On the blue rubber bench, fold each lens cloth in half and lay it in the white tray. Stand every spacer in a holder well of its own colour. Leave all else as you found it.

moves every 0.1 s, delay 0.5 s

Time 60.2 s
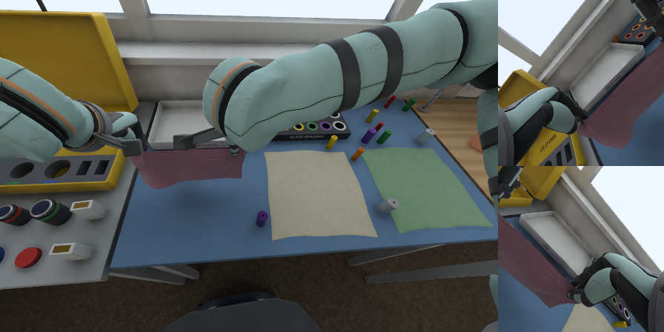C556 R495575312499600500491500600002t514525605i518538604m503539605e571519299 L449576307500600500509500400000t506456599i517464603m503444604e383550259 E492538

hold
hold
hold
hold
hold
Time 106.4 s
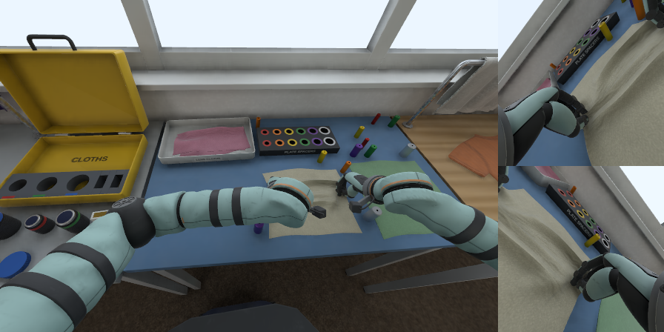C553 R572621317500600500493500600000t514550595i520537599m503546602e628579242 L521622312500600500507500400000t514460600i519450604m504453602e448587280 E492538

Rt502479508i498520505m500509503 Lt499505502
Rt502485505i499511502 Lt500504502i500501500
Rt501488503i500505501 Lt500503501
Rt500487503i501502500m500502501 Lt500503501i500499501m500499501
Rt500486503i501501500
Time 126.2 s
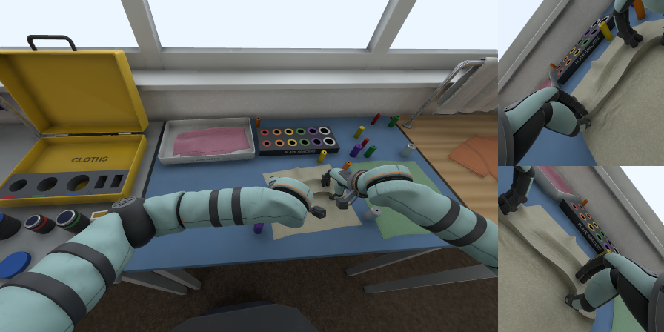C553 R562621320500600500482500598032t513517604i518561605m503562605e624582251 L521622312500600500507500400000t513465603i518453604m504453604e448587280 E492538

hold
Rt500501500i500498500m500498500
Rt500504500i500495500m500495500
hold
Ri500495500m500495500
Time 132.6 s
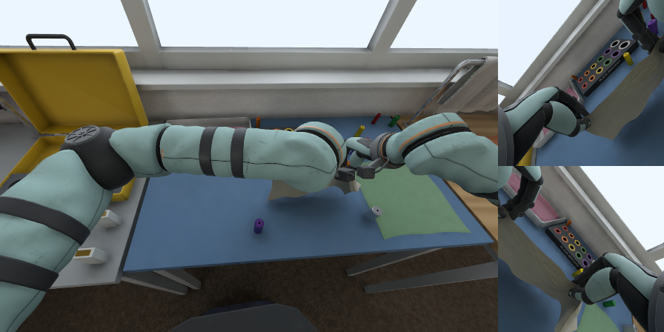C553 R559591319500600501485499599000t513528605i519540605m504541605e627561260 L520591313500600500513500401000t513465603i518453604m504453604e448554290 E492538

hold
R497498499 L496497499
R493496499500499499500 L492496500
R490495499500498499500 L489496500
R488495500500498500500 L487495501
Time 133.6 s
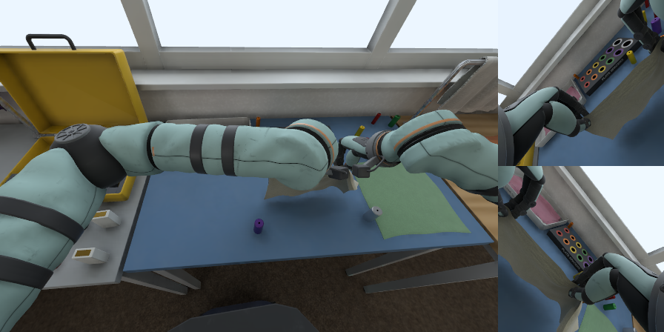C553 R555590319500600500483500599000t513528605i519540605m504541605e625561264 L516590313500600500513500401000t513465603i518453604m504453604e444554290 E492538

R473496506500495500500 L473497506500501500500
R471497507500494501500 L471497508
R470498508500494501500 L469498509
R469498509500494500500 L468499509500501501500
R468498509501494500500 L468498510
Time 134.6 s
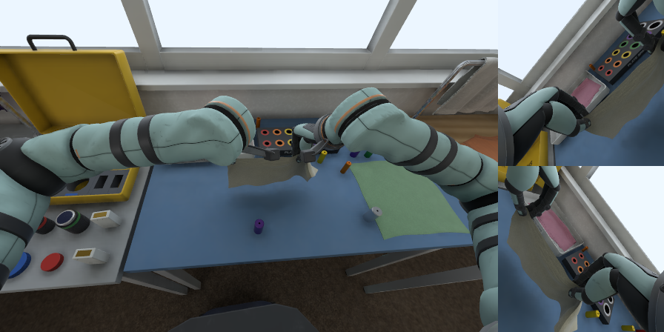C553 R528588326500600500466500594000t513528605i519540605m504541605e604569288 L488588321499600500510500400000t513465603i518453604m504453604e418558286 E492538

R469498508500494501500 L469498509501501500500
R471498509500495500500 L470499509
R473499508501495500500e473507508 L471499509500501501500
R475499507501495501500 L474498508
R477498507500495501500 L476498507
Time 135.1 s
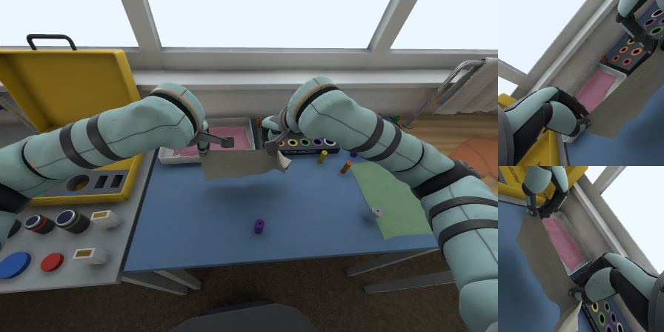C553 R511588331501600500455500589000t513528605i518541605m504541605e589572297 L471588327500600500508500400000t513465603i518453604m504453604e404563279 E492538

R480498506500496501500 L478498506e490507490
R482499505501497500500 L481498505500501500500
R484498505501497500500 L483498505
R486498505500497501500 L485498504
R489499504500498501500 L487499503
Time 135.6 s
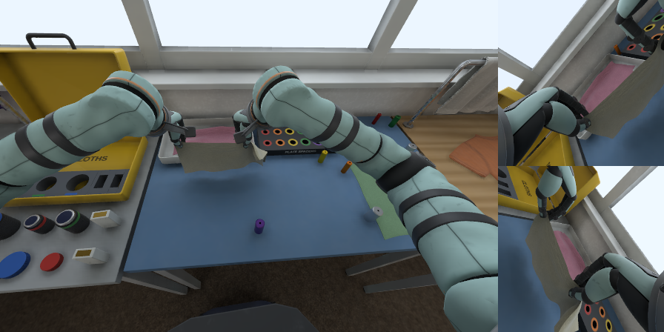C553 R495588336500600500447500585000t513528605i517541605m504541605e575573301 L456588332500600500506500400000t513465603i518453604m504453604e395564272 E492538

R491499503500498501500 L489499503
R493498502500498500500 L491498502
R495498502 L494498501
L497498501
R501499500501500501500 L499498500
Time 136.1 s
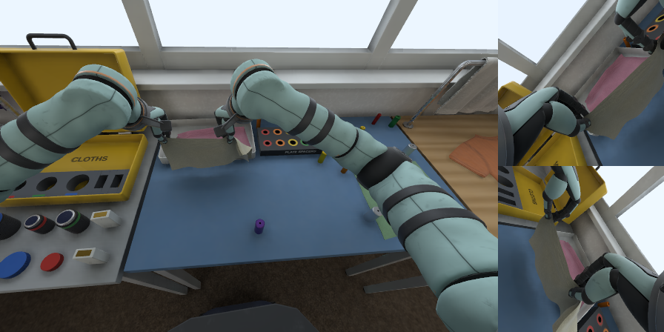C553 R486588339500600500442500581000t513528605i517541605m504541605e566572303 L446588335500600500505500400000t513465603i518453604m504453604e391566268 E492538

hold
hold
hold
hold
hold
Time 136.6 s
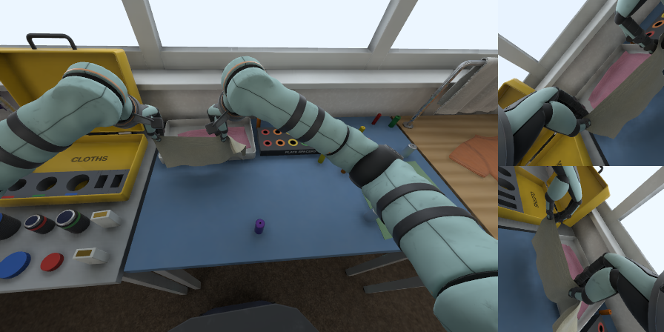C553 R483588340500600500440500580000t513528605i517541605m504541605e563572303 L443588337500600500505500400000t513465603i518453604m504453604e390566267 E492538

hold
hold
hold
R502500502 L500499501
R501501505 L500501504
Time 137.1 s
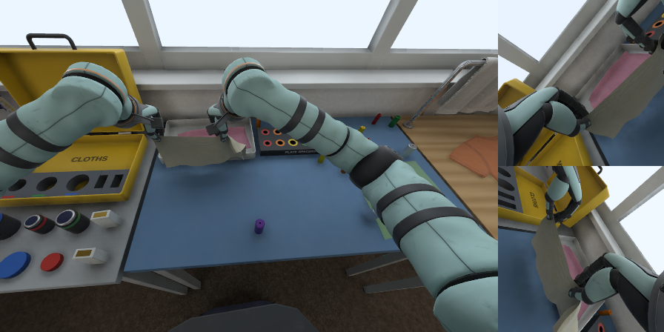C553 R483588340500600501440499580000t513528605i517541605m504541605e563572303 L443588336500600500505500400000t513465603i518453604m504453604e390566267 E492538

R501502508 L500503508
R501504510 L499504511
R501506514 L500505514
R500506517500500500500 L500506516
R500507519 L499506518
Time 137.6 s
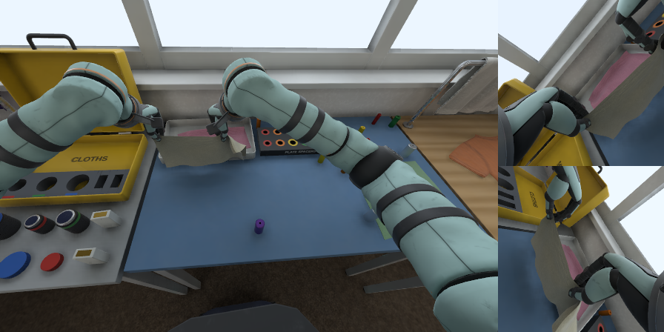C553 R483588341500600501440500580000t513528605i517541605m504541605e563572303 L443588338500600500505500400000t513465603i518453604m504453604e390566267 E492538

R500508519 L499507519501501500500
R500508519 L499508519
R501508519 L499508519
R500510518 L499509518
R500511518 L499510517
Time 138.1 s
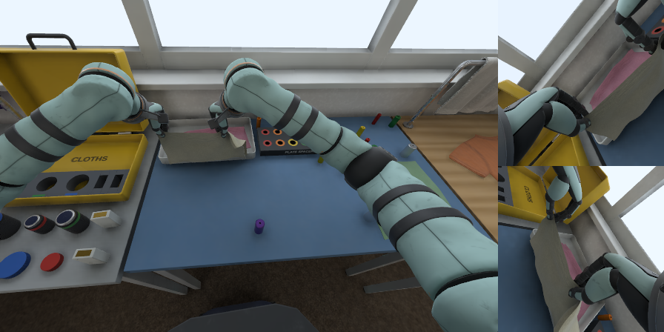C553 R482592349501600500440500580000t513528605i517541605m504541605e560573303 L442592346500600499505499400000t513465603i518453604m504453604e395568270 E492538

R501512517 L499511517
R501513517 L499512516
R501513517 L499513516
R500513516 L500513516
R501513515 L499513514
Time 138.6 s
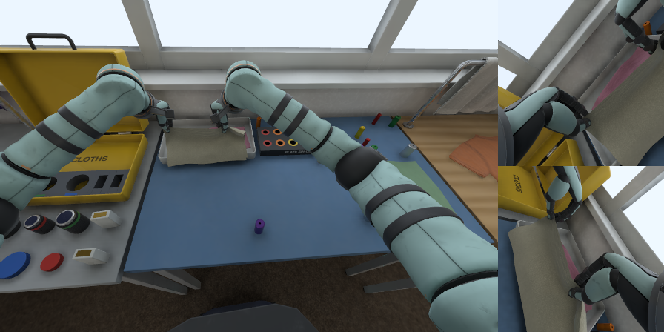C553 R481598360500600500440500580000t513528605i517541605m504541605e556573303 L442598357500600499504499400000t513465603i518453604m504453604e401571274 E492538

R501513513 L499512513
R501512512 L500511512
R501511510 L500510510
R501510509 L500510509
R501510508 L500509507
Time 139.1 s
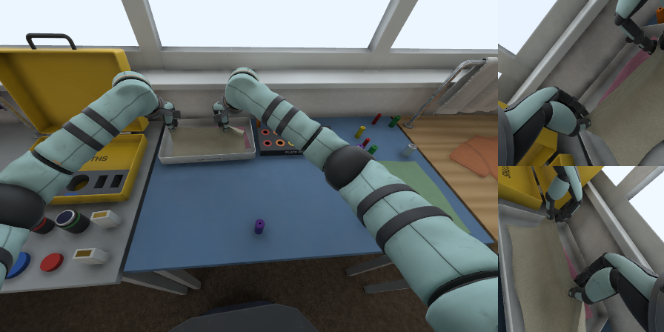C553 R480606369500600500440500580000t513528605i517541605m504541605e550573302 L441606366500600499504499400000t513465603i518453604m504453604e407572277 E492538

R501508507 L500508506
R501506505 L499506506
R502505504 L500505505
R502505503 L500504504
R501503502 L500503503
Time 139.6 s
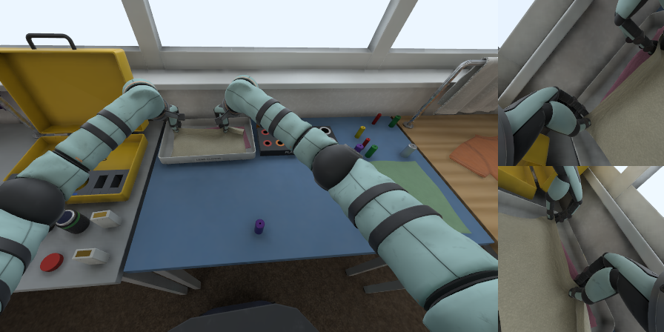C553 R480613376500600500440500580000t513528605i517541605m504541605e543571302 L440613372500600500504500400000t513465603i518453604m504453604e413573280 E492538

R501501501 L500501502
L500499500
R502498498
hold
R502498497 L500498498
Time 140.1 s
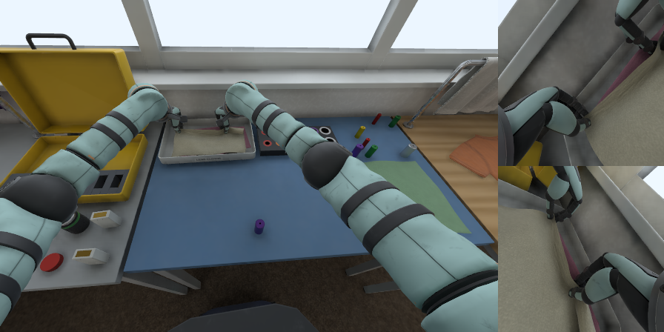C553 R480617379500600500440500580000t513528605i517541605m504541605e537569301 L440617376500600500504500400000t513465603i518453604m504453604e417573281 E492538

Lt500497499
R502498498t501507498i500498499m500502499 L500498499t500501500i499500500m500498500
R502497499t500500499i501508501m500509500 L500498500t500507501i500495501m500494501
R501497499t500495500i500515501m500513500 L500497501t499511502i500492501m500492501
R501497499t500493500i500514500m500513500 L501496502t499511502
R501496500t500494500 L501496502t500507501
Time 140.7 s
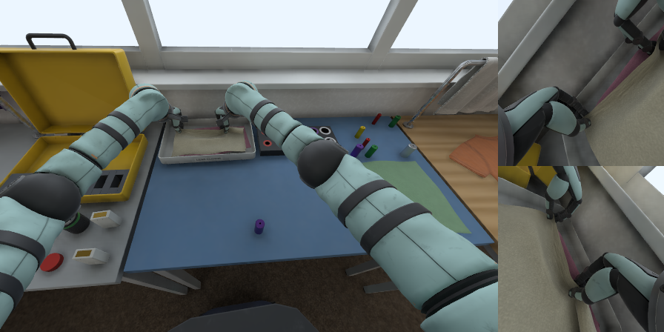C553 R480617380500600500440500580000t513528605i517541605m504541605e536568301 L440617376500600500504500400000t513465603i518453604m504453604e418573282 E492538

R502496499i500503499m500504500e474478494 L501496501
Re482485495 L500496501
L500495501
L501496500
R503497496 Lm500499500
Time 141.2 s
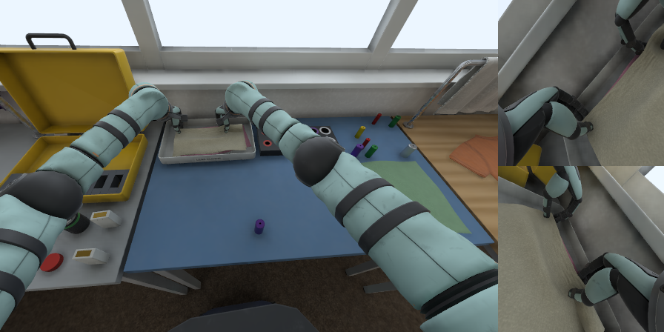C553 R479617381500600500440500580017t513524604i518554606m504553605e530563300 L440617378500600500505500400017t512475605i518445605m504445605e420572283 E492538

hold
hold
hold
Lm500498501
hold
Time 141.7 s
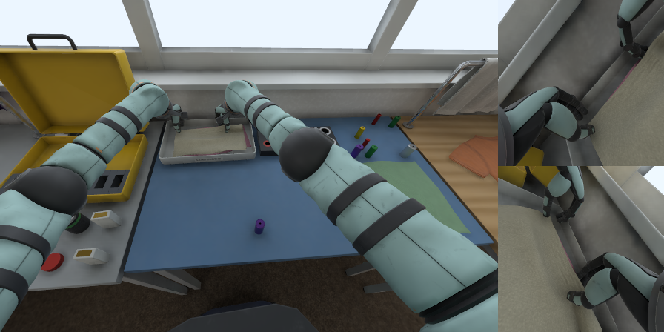C553 R479617382500600500440500580020t513523604i518555605m503556605e525559299 L440616379500600500504500400019t513477605i518445605m504445605e421570284 E492538

L501498498
L502498498
hold
L501498497
Lm500501500
hold
R502497495 L501497498
R502493496e512508504 L501494498
R503489495e523514507 L501490498
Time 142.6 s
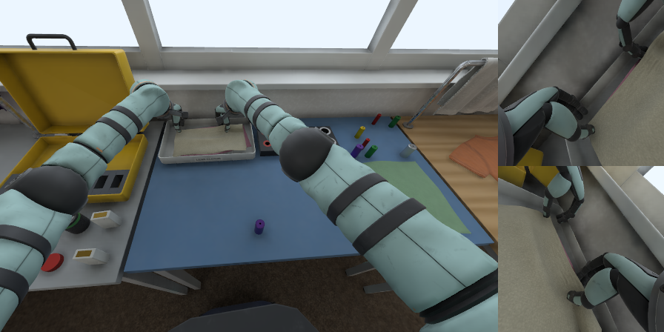C553 R479617382500600500440500580020t513523604i518555605m503556605e525559299 L440616379500600500504500400020t513477605i518445605m504444606e421571284 E492538

R504487493e523512507 L501487497
R505483493e517506505 L501484496
R505481492e515505504 L502482495
R506478492e515504504 L503480493
R508477491500502500500 L504479491
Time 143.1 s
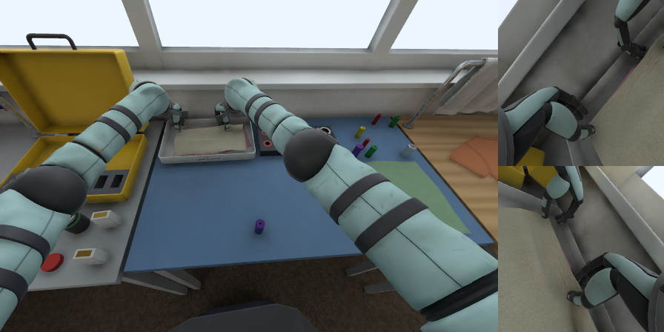C553 R479615382501600500440500580021t513523604i518555605m503556605e531562300 L440614379500600500504500400019t513477605i518445605m504445606e421570284 E492538

R511478488500505500500 L506478489
R517480485500506501500 L512481486
R522485482499506501500 L518485482500499500500
R526490480499507500500 L523490479
R529493478499507500500 L526493478
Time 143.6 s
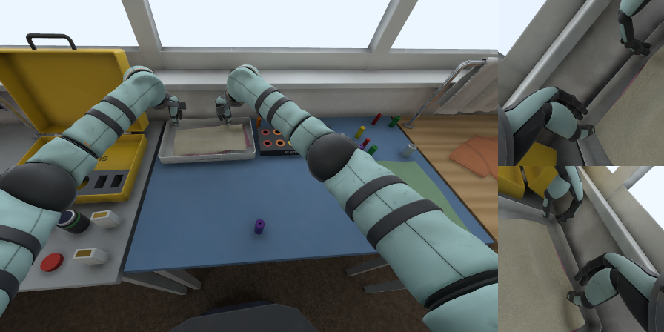C553 R482605379501600501442500581021t513523604i518555605m503556605e543566303 L441605377500600500504500400019t513477605i518445605m504445606e417568283 E492538

R532494477499508500500 L528494477
R535494476499509500500 L530494475
R537494474499509500500 L532494474499499499500
R538493473499509500500 L534493473
R539493473499510500500 L535493472e510500504
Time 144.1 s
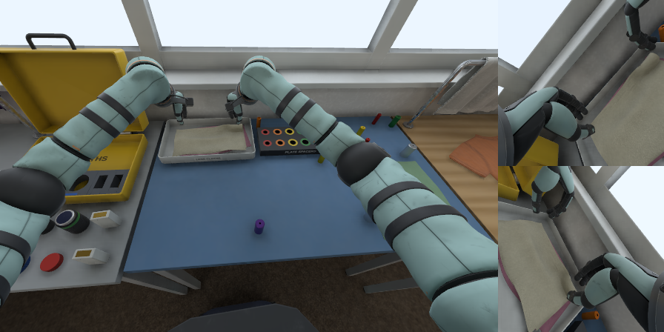C553 R494598370500600501453499588021t513523604i518555605m503556605e561572303 L451598368500600501505501400019t513477605i518445605m504445606e414569281 E492538

R540494472499510499500 L535493471
R540494472499510499500 L535493471
R539495472499510500500 L535494471500499500500
R539497472499510500500 L535497472
R540500472499510500500 L535499472
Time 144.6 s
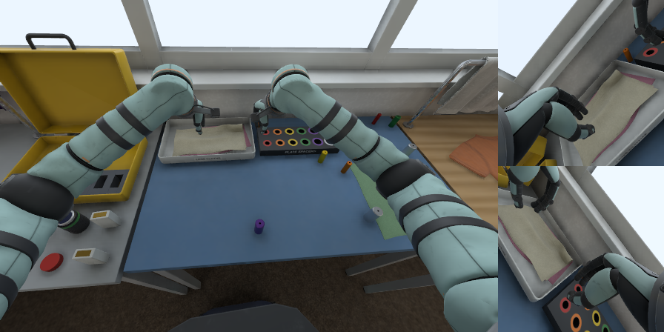C553 R515595356500600501469499595021t513523604i518555605m503556605e583576297 L469596354500600500506500400019t513477605i518445605m504445606e416572282 E492538

R540501473499508500500 L535501472
R539502473499505500500 L534503473
R537503473 L533503473
R535503475 L531502474
R533502477 L528502477
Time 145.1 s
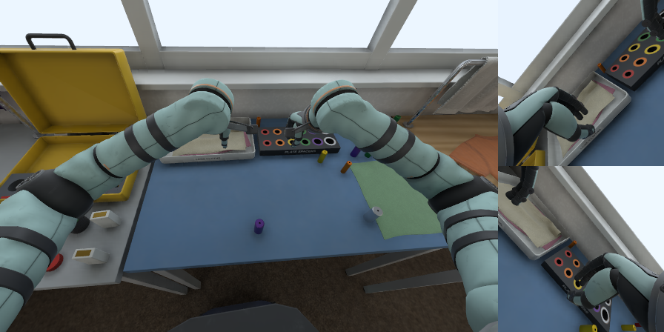C553 R537594341500600501488499599021t513523604i518555605m503556605e604574286 L489594338500600501507501400019t513477605i518444605m504445606e425572284 E492538

R529502479 L525502479
R525501482499500499500 L522501481e517491503
R523500484 L519500484e514485504
R519500486 L516500486e513490502
R516500488 L514500487e513496501
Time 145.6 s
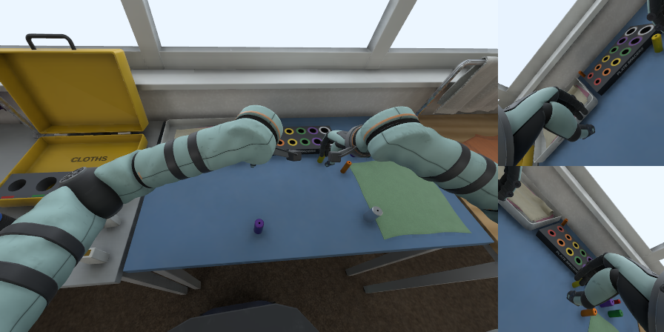C553 R557597327499600501492499600021t513523604i518555605m503556605e623567266 L507597325500600501507501400019t513477605i518445605m504445606e438573286 E492538

R512500490 L511500490e510496501
R509500492 L507499493e507494501
R505499496 L503498496e504495501
R501498498
hold
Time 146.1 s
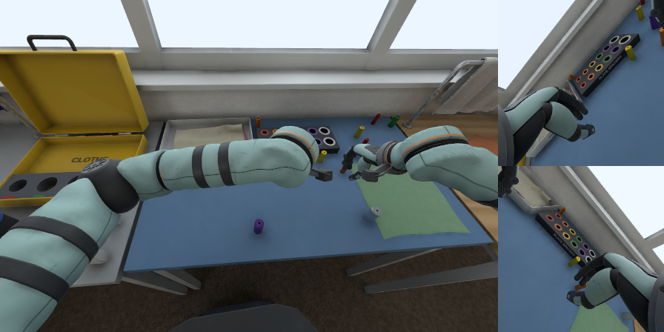C553 R569598320500600500492500600021t513523604i518555605m503556605e631559251 L518598317500600500507500400019t513477605i518444605m504445606e446569288 E492538

hold
L499499498
hold
B500497500
L499498499 B499489500
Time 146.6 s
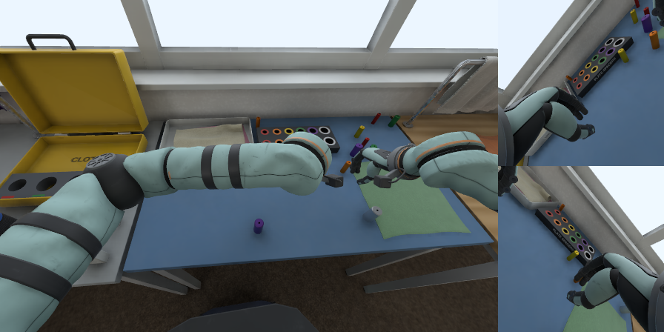C553 R572598318500600500492500600021t513523604i518555605m503556605e632559247 L520598315500600500507500400019t513477605i518444605m504445606e448566288 E492538

B499478500
B498467500
B497457501
B497449501
B496442500
B496438500
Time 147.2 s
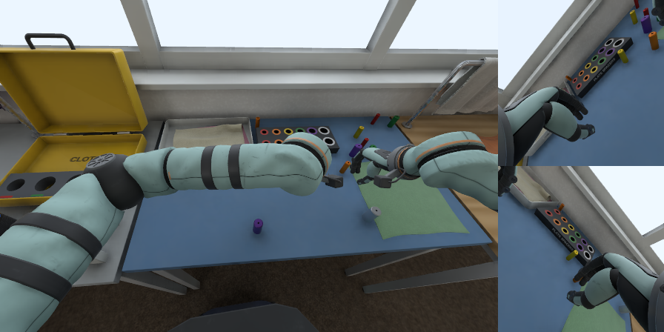C553 R573598318501600500492500600021t513523604i518555605m503556605e635559247 L521598315501600500507500400019t513477605i518444605m504445606e451566288 E492538

B496437501
B496437500
B496439500
B496444501
B497451501
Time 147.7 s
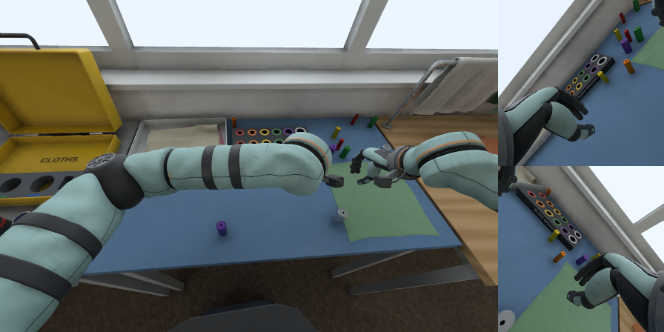C553 R572598318500600500492500600021t513523604i518555605m503556605e636559247 L520598315500600500507500400019t513477605i518444605m504445606e452566288 E492538

B498460500
B498469500
B498480500
B499492500
hold
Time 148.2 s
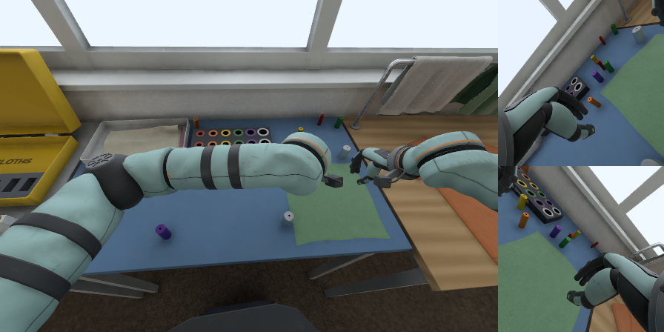C553 R572598318500600500492500600021t513523604i518555605m503556605e633558247 L520598315500600500507500400019t513477605i518444605m504445606e449567288 E492538

hold
hold
hold
hold
hold
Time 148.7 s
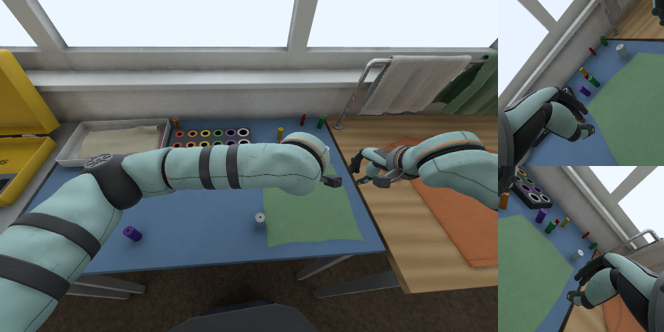C553 R571598318500600500492500600021t513523604i518555605m503556605e630558248 L519598315500600500507500400019t513477605i518445605m504445606e445567288 E492538

hold
R498502498t500497500i500503500m500503500 L498502498t500502500i500499500m500498500
R499507498t500493500i500507500m500507500 L499507497t500507500i500493500m500493500
R499512498 L501513497
R499516498 L501517496
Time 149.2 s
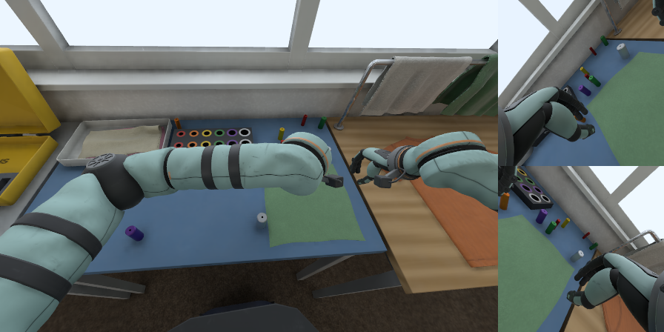C553 R572598318500600500492500600021t513523604i518555605m503556605e632559247 L520598315500600500507500400019t513477605i518444605m504445606e447567288 E492538

R498520497501501500500 L500519495501500500500
R498521497 L499521495
R498520497 L499520496
R499518498 L500519497
R499516498 L500516498
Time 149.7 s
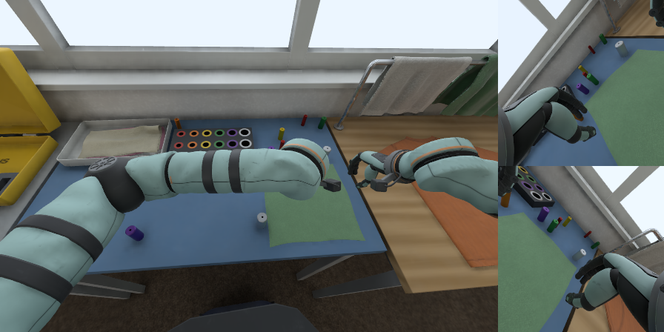C553 R572603317500600500492500600032t513517604i518561605m503562605e632563246 L520603315500600500507500400031t513482605i518439605m504439606e448570287 E492538

R499514498 L499514498
R499511498 L499511499
R500509499 L499509499
R500507499 L499507498
R499504499 L499505499
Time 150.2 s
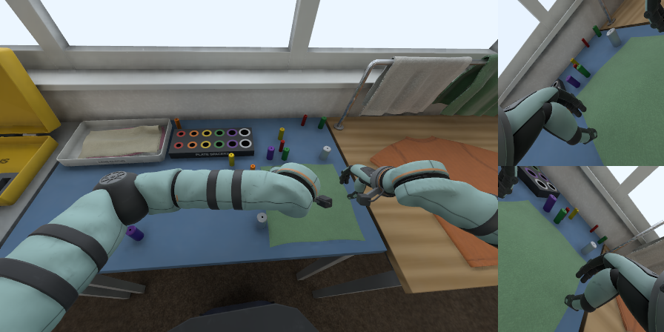C553 R571615317500600501493499600034t513516604i518562605m503562605e630572244 L521615313500600501507501400033t513483605i518438605m504438606e447577285 E492538

R499501499
Lm500499500
hold
Rt500500501
Rm500500501 Lm500499500
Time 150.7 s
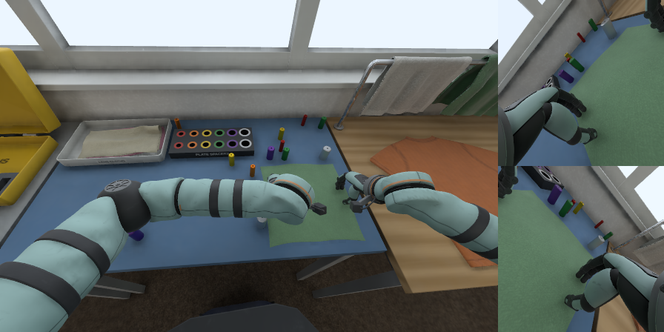C553 R571621316500600501493499600034t513516604i518562605m503563605e629576243 L521621313500600501507501400033t513484605i518438605m504438606e447579283 E492538

hold
R500500498 L500500498
R500501496 L500500496m500499500
R500501495 L500500494t500501500
R500501494 L500500493
R500501492t500497500 L500500493t500504500
R500501491m500496499 L500500492
R500501492t500496500 L500500492t500505501m500503500
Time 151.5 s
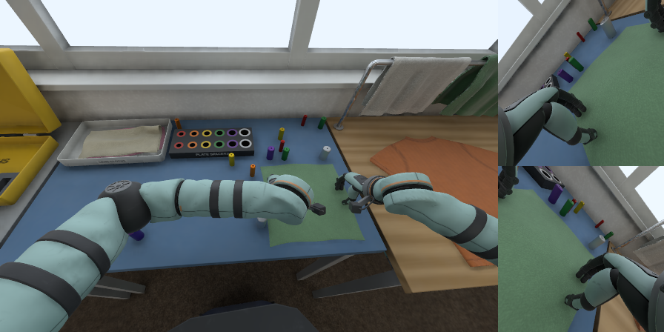C553 R571621317500600501493499600034t513517605i518562605m503563606e629576243 L521621313500600501507501400033t513483604i518437605m504437605e448580284 E492538

Rm500492499 Lt500505501
Rt500496500m501492499 Lt500505501m500504500
hold
Rt500495500 Lt500506501
R499500498500500500500t500494500m500496499 Lm500504500
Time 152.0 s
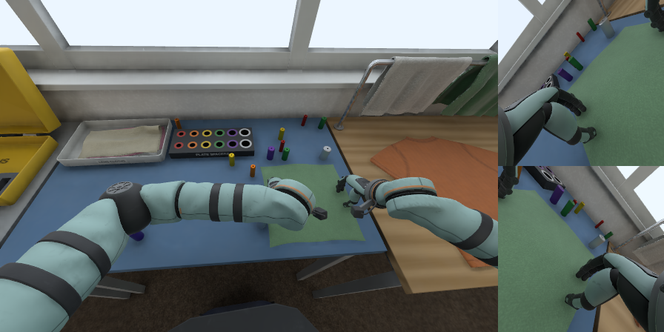C553 R572621314500600502493498600036t513517605i518562605m503568606e630575240 L521621310500600501507501400033t513482604i518437605m503435605e448580283 E492538

Rt500494501m500497500 Lt500507500m500504499
R499498499497500500500t500494501 L500498498497500500500
R499495500494500500500 L500496500494500500500
R499494503495500499500m499500500e498497513 L499494504495500499500t500502500m500501500
R499495507t500502500m499502500 L498495506t500497500m500498501
